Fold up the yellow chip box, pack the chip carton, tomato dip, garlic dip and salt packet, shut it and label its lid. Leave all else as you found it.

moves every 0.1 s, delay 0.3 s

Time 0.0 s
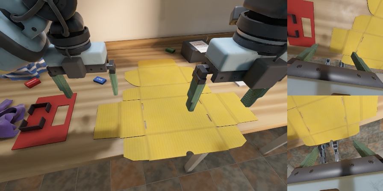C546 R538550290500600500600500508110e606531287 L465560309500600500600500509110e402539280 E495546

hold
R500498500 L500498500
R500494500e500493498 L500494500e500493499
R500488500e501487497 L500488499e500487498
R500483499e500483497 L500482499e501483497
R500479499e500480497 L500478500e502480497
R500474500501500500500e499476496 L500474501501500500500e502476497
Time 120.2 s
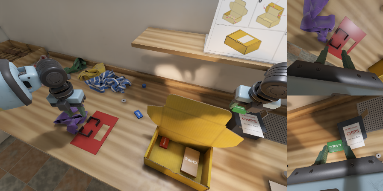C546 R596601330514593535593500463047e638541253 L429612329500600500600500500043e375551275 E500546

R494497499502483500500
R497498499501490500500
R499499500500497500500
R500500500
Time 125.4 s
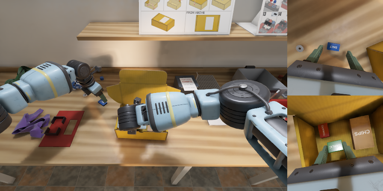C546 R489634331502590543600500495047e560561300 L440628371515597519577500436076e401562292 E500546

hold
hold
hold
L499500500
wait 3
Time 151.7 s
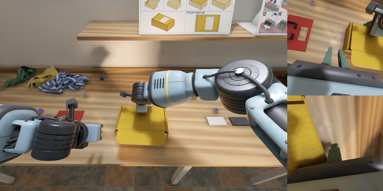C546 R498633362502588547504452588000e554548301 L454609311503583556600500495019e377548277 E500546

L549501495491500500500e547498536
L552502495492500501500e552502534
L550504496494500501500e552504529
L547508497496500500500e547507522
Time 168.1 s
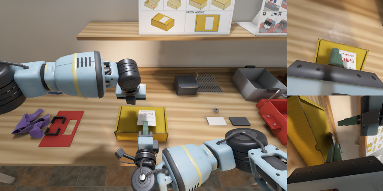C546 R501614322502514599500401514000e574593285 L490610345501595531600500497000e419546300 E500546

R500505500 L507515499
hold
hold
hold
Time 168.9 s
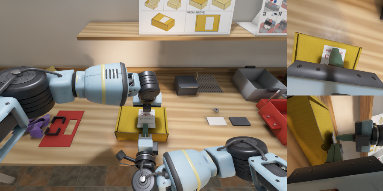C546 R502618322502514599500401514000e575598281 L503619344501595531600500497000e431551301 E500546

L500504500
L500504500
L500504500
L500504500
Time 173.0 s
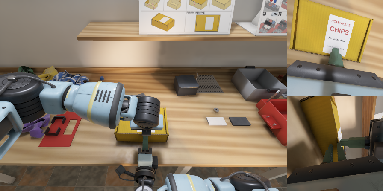C546 R501627313503514599500401514014e577614262 L502623319501595531600500497000e426555301 E500546

R518476488489500500500e518500493 L483477512
R527473497486500500500e524498492 L469480517
R532477512487500500500 L456494518
R531487530492500500500 L450500518e456494487
R528497541 L451502518e460494486
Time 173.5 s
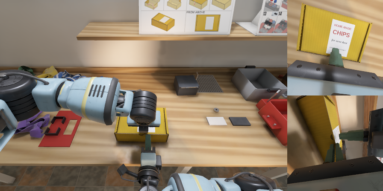C546 R505622310503522598501402522000e580614260 L499618321501595531600500497000e422552300 E500546

R525507540 L461509514e469500487
R519513531 L473516509
R511508518 L486510505
L495504502
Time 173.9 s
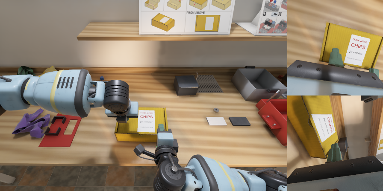C546 R519615322503534594501406534000e593608262 L478616329501595531600500497000e404549295 E500546

hold
hold
R500501500
hold
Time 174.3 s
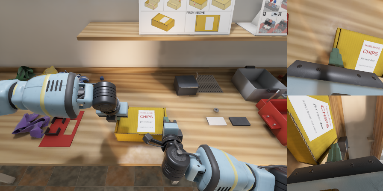C546 R524619331503534594501406534000e598605263 L471621332501595531600500497000e399551293 E500546

R500502500 L500502500
R500504500 L500505500
R500507500 L500507500
R500507499 L500507500
R500508499 L500509500
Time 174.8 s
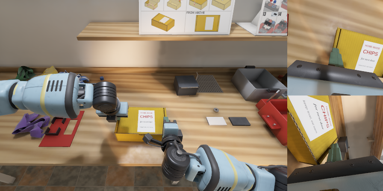C546 R524619331503534594501406534000e598605263 L471621332501595531600500497000e399551293 E500546

R500510499 L499512500
R500512500 L499515500
R500515500 L499516500
R500516500 L499517500
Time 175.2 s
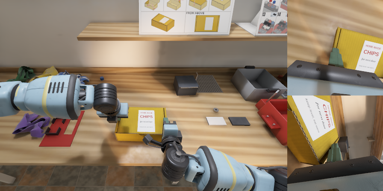C546 R524621331503533594501406533000e598606262 L471622333501595531600500497000e399552293 E500546

R500517500 L499518500
R500518500
hold
hold
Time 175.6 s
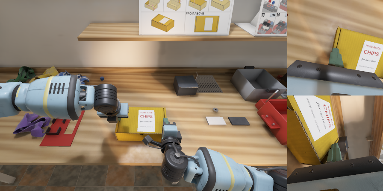C546 R524621332503530595501405530000e597607263 L471623334501595532600500497000e399553294 E500546

hold
hold
R501501499494500500525 L498501499498500500540
R504486498 L496484498498500500540
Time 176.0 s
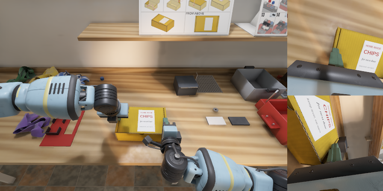C545 R524621332503529596501404529000e597607262 L471622334501595533600500497000e399553294 E500546

R515475494495500500500 L485470496500500500540
R527472488e528482497 L476464491501500500528
R536475485e536479491 L465472487
R540480486e539478484 L459479488499500500500e463485473
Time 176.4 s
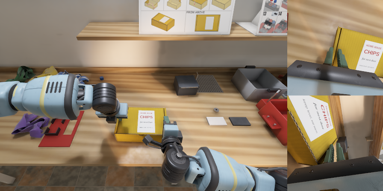C546 R524618330503532595501405532017e598606261 L470620331501595530600500497022e398551292 E500546

R541483486e540476480 L456482487e462487469
R537483487e537474480 L459483487e466490468
R523490491 L475491491
hold
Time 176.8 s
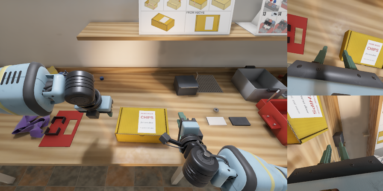C546 R539607324503534594501406534025e612598258 L456607327501595531600500497050e384544283 E500546

L500502501
hold
hold
hold
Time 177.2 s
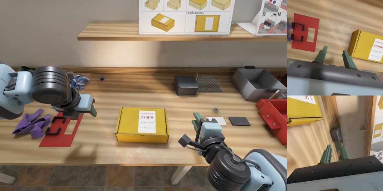C546 R549602321503534594501406534025e623591252 L444602323501595531600500497050e374542275 E500546

R500502499
L500502500
hold
hold
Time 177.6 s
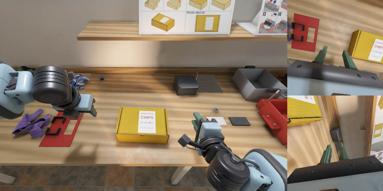C546 R549603321503534594501406534025e623591252 L444602323501595531600500497050e374541275 E500546

hold
hold
hold
hold
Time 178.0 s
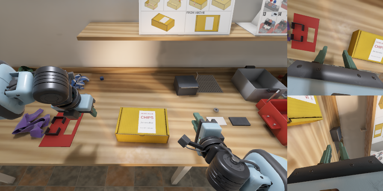C546 R549603321503534594501406534025e623591252 L444602323501595531600500497050e374542275 E500546

hold
hold
hold
hold
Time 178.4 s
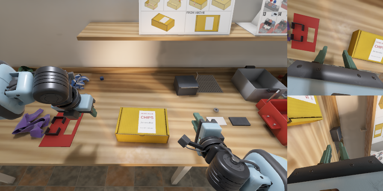C546 R549603320503534594501406534025e623591252 L444602323501595531600500497050e374542275 E500546

hold
hold
hold
hold
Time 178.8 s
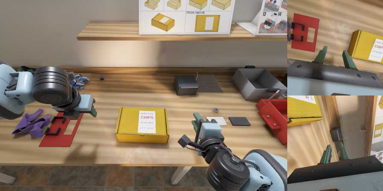C546 R549603320503534594501406534025e623591252 L444602323501595531600500497050e374542275 E500546

done
